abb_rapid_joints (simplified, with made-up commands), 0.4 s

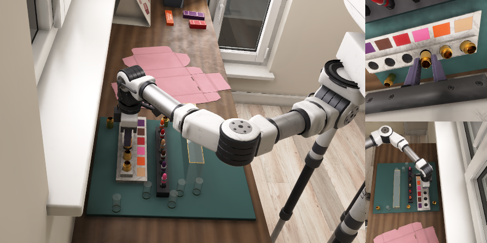R joints -36 91 94 88 89 86 127, 800 -78 875, 1 1 -100, -2 100 1, 23. Torso joints 636. Base. Camera 803 848 1723, -14 -76 -63, -99 7 13
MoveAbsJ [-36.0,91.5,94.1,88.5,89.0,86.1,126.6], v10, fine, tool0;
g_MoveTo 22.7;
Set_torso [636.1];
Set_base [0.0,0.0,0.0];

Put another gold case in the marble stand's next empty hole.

MoveAbsJ [-35.9,90.4,95.2,88.4,90.1,85.0,126.5], v40, fine, tool0;
g_MoveTo 0.0;
